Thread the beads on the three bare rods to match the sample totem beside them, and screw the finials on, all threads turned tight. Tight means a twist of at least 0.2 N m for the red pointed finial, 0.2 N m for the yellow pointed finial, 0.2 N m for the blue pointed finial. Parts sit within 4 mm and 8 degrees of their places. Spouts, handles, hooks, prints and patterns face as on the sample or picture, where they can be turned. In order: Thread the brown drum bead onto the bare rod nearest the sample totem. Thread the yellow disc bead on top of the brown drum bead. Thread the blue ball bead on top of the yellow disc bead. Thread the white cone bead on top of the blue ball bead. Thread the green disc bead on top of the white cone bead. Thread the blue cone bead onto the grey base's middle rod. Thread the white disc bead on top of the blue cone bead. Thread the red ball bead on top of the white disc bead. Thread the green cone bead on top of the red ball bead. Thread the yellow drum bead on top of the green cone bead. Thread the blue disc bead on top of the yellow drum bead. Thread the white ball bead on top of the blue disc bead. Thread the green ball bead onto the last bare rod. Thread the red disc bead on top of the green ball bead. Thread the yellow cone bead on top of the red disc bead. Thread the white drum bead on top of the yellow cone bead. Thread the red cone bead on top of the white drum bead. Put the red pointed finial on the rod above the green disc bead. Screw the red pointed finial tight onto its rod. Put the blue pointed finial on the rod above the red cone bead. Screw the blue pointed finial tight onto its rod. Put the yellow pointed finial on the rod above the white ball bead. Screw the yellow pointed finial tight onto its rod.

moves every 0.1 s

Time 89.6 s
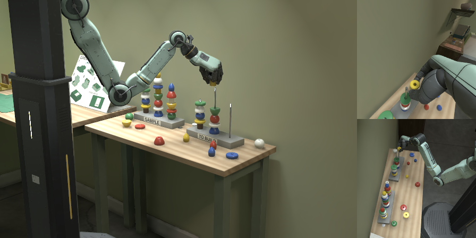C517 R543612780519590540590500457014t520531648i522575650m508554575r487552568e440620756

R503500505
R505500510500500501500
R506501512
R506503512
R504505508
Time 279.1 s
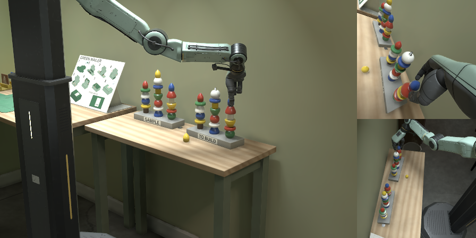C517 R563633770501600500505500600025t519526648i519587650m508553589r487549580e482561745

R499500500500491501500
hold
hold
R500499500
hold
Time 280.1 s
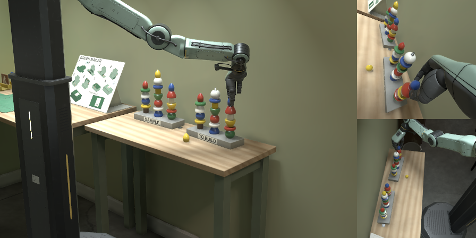C517 R563632770500600500501500600015t519531649i520578650m508553589r487549580e484558745

R500500500500503500500t501502499i500498499
R500500500500504500500t502513497i502489496m500500497r500500497
R500500500500511500500t503524494i503482493m500500496r500500496
R500499500500518500500t502517496i502487496
R500499500500523500500t502512497i501492497m500500496r500500497
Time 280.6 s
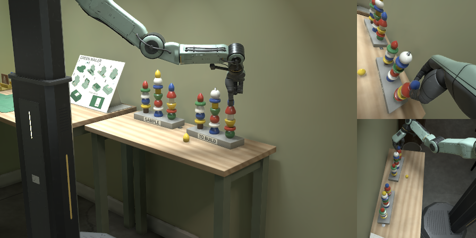C517 R563632770500600500522500598013t519532648i521576650m508553586r487549576e477567745

R500500500500527499500i501491497m500500496r500500497
R500500501500529499500t502514496i502487496r500500497
R500499501500531500500t502517495i502484495m500500496r500501497
R500499500500532500500t503520494i503482494r500501497
R500499500500533499500t503523493i503480493m500500496r500501497
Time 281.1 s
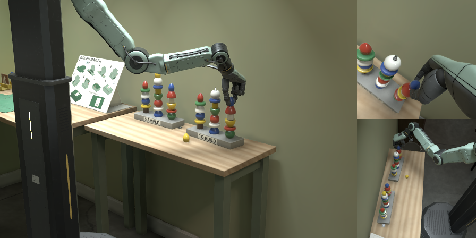C517 R563633769499600500572500569013t519533648i521577649m508553580r487550571e461583747

R500499501500534499500t504525492i504477492m500500497r500501497
R500499501500533499500m500501497
R500499501500532500500r500501498
R500499501499532500500r500501499
R500499501499531500500
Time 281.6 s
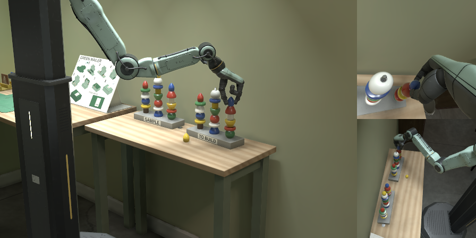C517 R563633769500600500599500514013t518533648i521577649m508554576r487551568e450590753

R500499501499531500500
R500499501499531500500
R500499501499531500500
R501499501499532500500
R501499501499533500500
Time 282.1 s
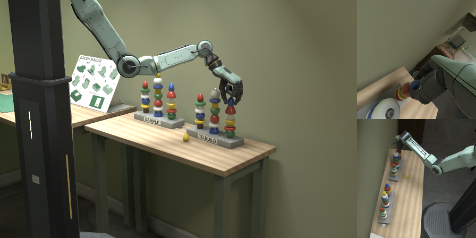C517 R563633769500600501589500455013t518533648i521577649m508554576r487551568e450590760

R500499501499535500500
R501499501499536501500
R501499501499536501500
R501499501499533501500
R501499501499527501500
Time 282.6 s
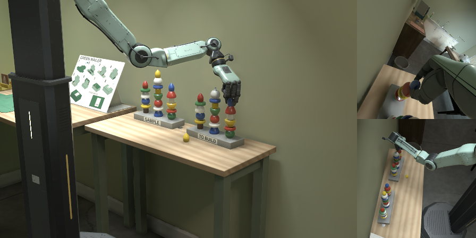C517 R562633769501600500544500410012t518534648i521577649m508554576r487551568e461580769

R501499501500515501500
hold
hold
R501499501499498500500t505522494i503479493
R501499501500497500500t502510498i501490498
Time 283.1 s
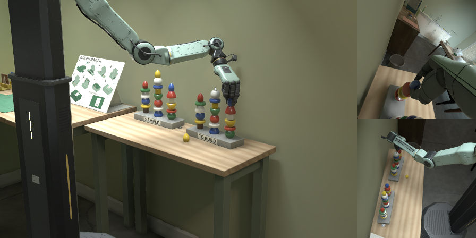C517 R562633769501600500538499407013t518534648i521577649m508554576r487551568e464577770

R501499501500497501500t499500500i501500500
R501499501500495501500t500499500i501500500
R501500501500485501500i500500499
R500500500500475500500t500499500i499500500
R499500500500469500500t500498500i499502500
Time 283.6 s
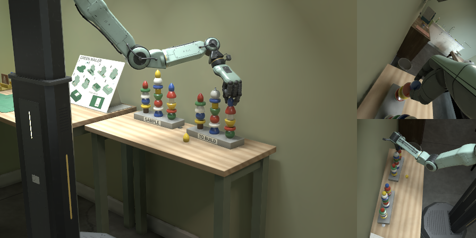C517 R563632770500600500562500422016t518531648i520579650m508554576r487551568e459582768

R499500499500466500500t500494500i499506500m500500502r500499502
R500500500500465500500t501494500i499508500m500501505r500498506
R501501500500466500500t501496500i499505500m500499508r500499506
R501501500500467500500m500500507r500499507
R500500500501468500500t501500500m500497506r500499506
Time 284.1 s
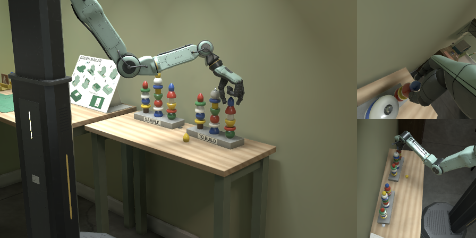C517 R563632770500600499597500476025t518526648i519586650m508553584r487549576e450590759

R499500500501469500500m500499505r500499505
R500500500501469500500
R500500500501469500500m500501502
R501500500501469500500m500501502
R500501500501469500500
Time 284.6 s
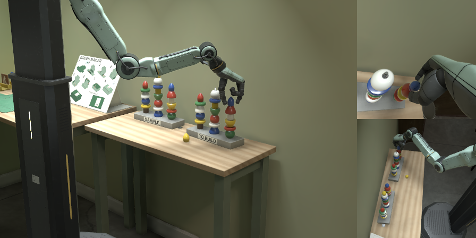C517 R563632770501600499594500534024t519526648i519586650m508552589r487549579e451590752

R500501500501469500500m500500501
R500500500501468501500
R500500500500466501500
R500500501500466501500
R499500500501468501500
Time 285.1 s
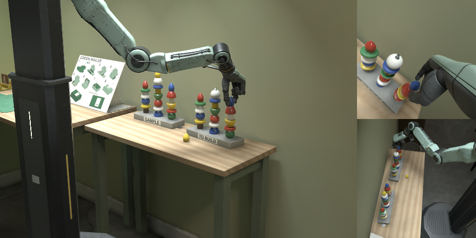C517 R563633770501600499556500583024t519526648i519586650m508552590r487549579e463581747

R499499500501469501500
R499499500500470501500
R500499501500473500500
R500500501500478500500
R500500500500482501500
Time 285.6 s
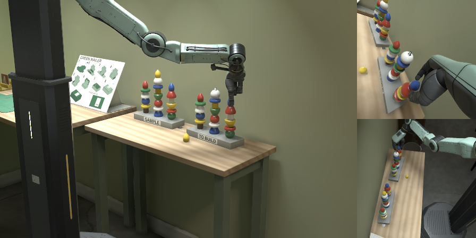C517 R563633770501600500509500600024t519526648i519586650m508552590r487549579e479565745

R499499500500484501500
R499499500500490500500
hold
hold
hold
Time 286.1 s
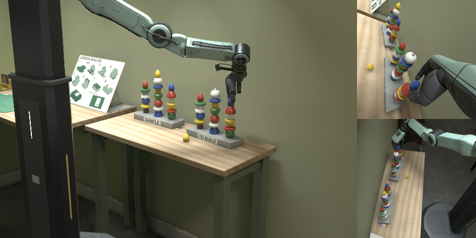C517 R563633770500600500497500600024t519526648i519586650m508552590r487549579e485556745

R500500500500501500500t500502500i500498500
R500500500500502500500t500506500i500494500
R500500500500503500500t500509500i501491500
R500500500500503500500t500510500i501489500
R500499500500503500500t500498500
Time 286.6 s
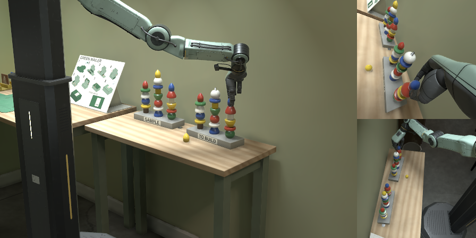C517 R563633770500600500501500600014t519532649i521577650m508552589r487549579e484558744

R500499501500504500500t501504499i501497499m500500499r500500499
R500500501500511500500t502514496i502488496m500500496r500500497
R500500500500518500500t503526492i504480492r500500496
R499499500500522500500t503526492i503480492m500500496
R499499500500526500500t504528492i504477492m500500496r500500497
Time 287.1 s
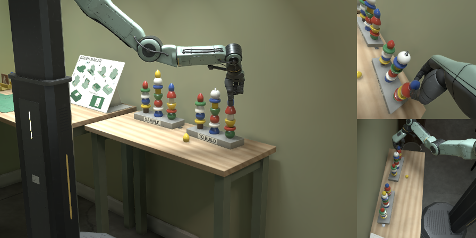C517 R563633770500600500531500595011t518533648i521575649m508553585r487549575e474570745

R500499500500529500500i503477492m500500496r500500497
R500499501500531499500m500500496r500500497
R499499501500532499500m500500496r500501497
R500500501500533500500
R500500501500534500500i504476491m500500497r500501497
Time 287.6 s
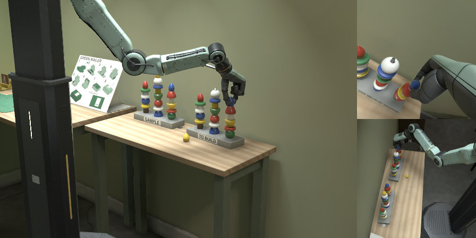C517 R563633769499600501580500561011t518534648i521576650m508553579r487550571e458585748

R500500501499533499500
R500500501499532499500t506526492m500501498r500501497
R500500501499532500500
R500500501500532500500
R500500501500531500500
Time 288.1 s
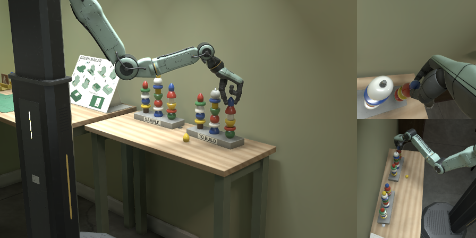C517 R563633769500600501600500504012t519534648i521576650m508554577r487551567e449591754

R500500501499531500500
R500500502499532500500
R500500502499533500500
R501500502499533500500
R501500501499534501500
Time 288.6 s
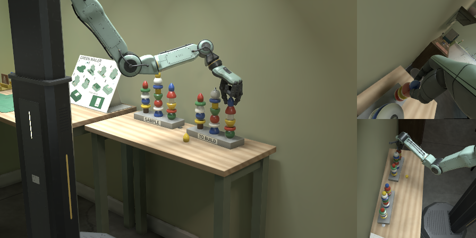C517 R563633769501600501584500445011t518534648i521576650m508554577r487551567e451589761

R500500501499536501500
R501500502499536500500
R501500502499533500500
R500499501500528501500
R501499501500516501500
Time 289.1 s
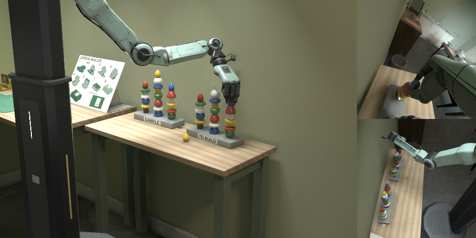C517 R562633769501600501539500408012t519534648i521576650m508554577r487551567e463578770

hold
hold
Rt506525492i504477492m500500499r500501500
Rt503512497i502489497
R501499501500498500500t499500500i500500501m500500501r500499500
R501500501500497500500t500499500i500501500m500500501r500499500
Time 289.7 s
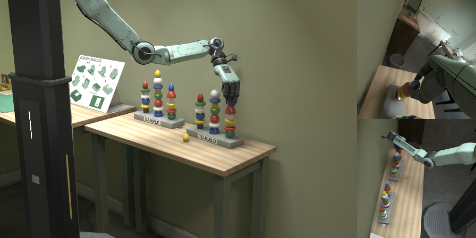C517 R562633769501600500538500408013t518533648i521577650m508554576r487551567e464577770

R501500501500497501500
R501500501500497501500t500499500i500500499
R501500501500495500500t500499500i500501500
R500500500500485500500t500495500i499504500m500500501r500500501
R499500500500475500500t501494500i499508500m500499506r500499506
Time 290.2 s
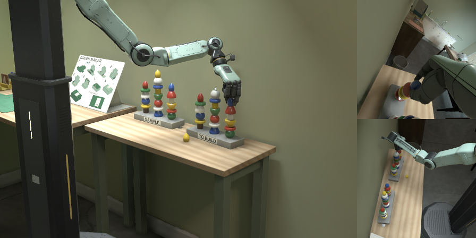C517 R563633769500600500550500413017t518530648i520580650m508554577r487550568e461580769

R499500500500469500500m500498509r500499508
R500500499500466500500m500499509
R500500500500465499500i500501500m500500506r500499506
R500500500501467499500
R500500500501468500500m500501502r500499503
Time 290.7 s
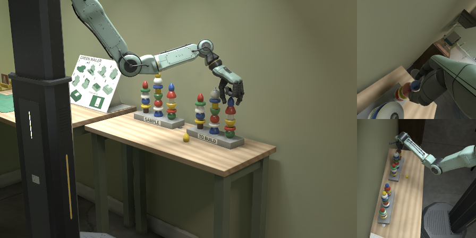C517 R563633770500600500591500459025t519526648i520587650m508552588r487548578e450589761

R501500500500468500500
R500500500501468500500r500500501
R500500500501469500500
R501500500501470500500
R501500500501469500500
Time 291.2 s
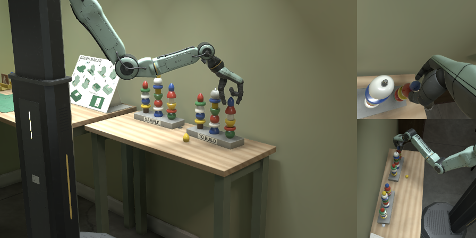C517 R563633770500600499598500518025t519525648i520587650m508553589r487548580e450590754

R500500500501468500500
R500500500501468500500
R500500500500468501500
R499500500500467501500
R500500501501466501500
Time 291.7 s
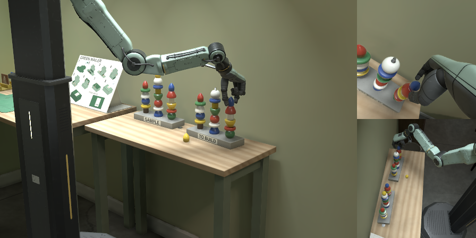C517 R563633770501600499569500572025t519525648i520587650m508553589r487548580e460584748

R500500500501468501500
R499500500500470500500
R499500500500471500500
R500499500500474501500
R500498500500478501500
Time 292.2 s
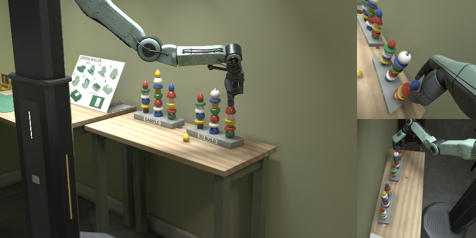C517 R563633770500600500520500598025t519525648i520587650m508553589r487548580e476568745

R500499500500482500500
R499500500500485500500
R499500500500491500500
hold
hold
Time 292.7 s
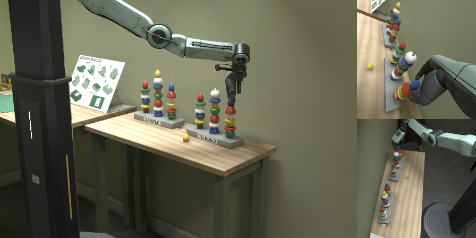C517 R563633770501600500497500600025t519525648i520587650m508553589r487548580e485556745

hold
hold
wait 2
R499500500500501501500t501502500i500498500
R499500500500502501500t500505500i500495500
R500499500500502500500t501508500i501492500
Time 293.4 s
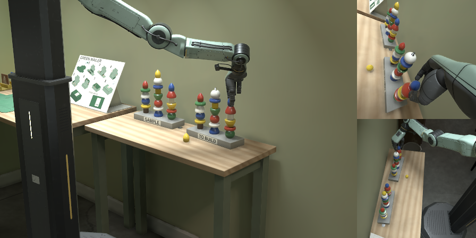C517 R562633770500600500499500600020t519529648i520584650m508553589r487548580e485557745

R500500500500503500500t500510500i501490500
R500499500500503500500t500507500i501489500
R500500500500504500500t500501499i500499499
R500500501500510500500t501511496i501490496m500500498r500500498
R500500500500517499500t502522493i503481493m500500496r500500496
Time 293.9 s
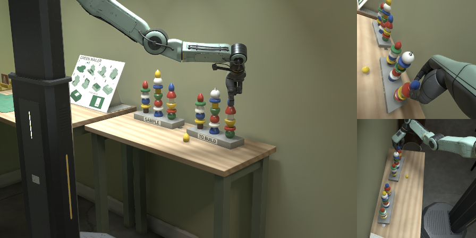C517 R563633770500600500512500599013t519532648i521576649m508553588r487548578e481563744

R500500500500522499500t503526492i504478492
R500499500500526500500m500500496r500500496
R500499500500530500500t504526492i504476492m500500496r500500497
R500499501500531500500t505526492m500500496r500500497
R500499501500532499500m500500496r500501497
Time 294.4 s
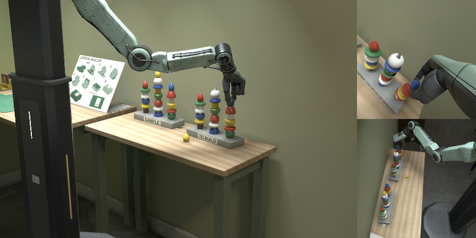C517 R563633770499600500562500579011t518533648i521575649m508553581r487548573e464580746

R500500500500533499500
R500500500500534500500m500500497r500501497
R500500500499533500500t506527491m500500497r500501497
R500500500499532500500
R500500500499532500500m500501498r500501498
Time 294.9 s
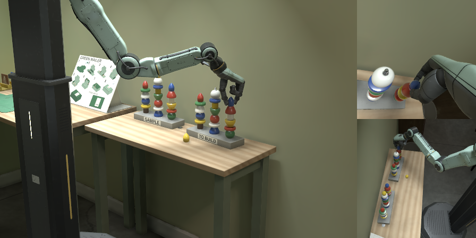C517 R563633769500600501596500527011t518534648i521576650m509553577r487550569e451589752

R500500501499531500500
R500500501499531500500
R500500501499531500500
R500500501499532500500
R500500500499533501500
